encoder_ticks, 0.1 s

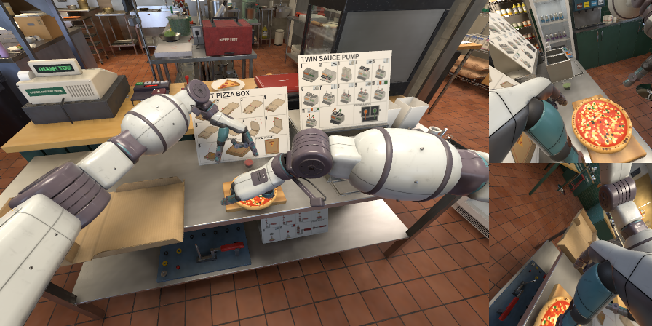R joints 84 62 -76 131 70 -47 -29, 553 -101 125, 40 2 -92, -1 100 2, 86, tips 22 -14 152, 22 130 153, 8 55 93. L joints 89 12 -64 60 103 -84 -41, 753 -104 125, -37 -3 -93, -1 100 -2, 85, tips 21 14 152, 22 -130 153, 9 -54 93. Torso joints 498. Base. Head -11 42. Camera 186 -17 611, 72 -15 -67, -20 -98 0
3003,2753,1185,3542,2844,1513,1720,86,22,-14,152,22,130,153,8,55,93,3063,2188,1323,2728,3216,1089,1578,85,21,14,152,22,-130,153,9,-54,93,498,0,0,2048,1917,2531

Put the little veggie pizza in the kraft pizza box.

3003,2751,1185,3543,2841,1511,1723,85,21,-14,152,22,130,153,8,54,93,3063,2190,1324,2729,3217,1090,1578,85,21,13,152,22,-130,153,8,-54,93,498,4,-16,2049,1918,2531
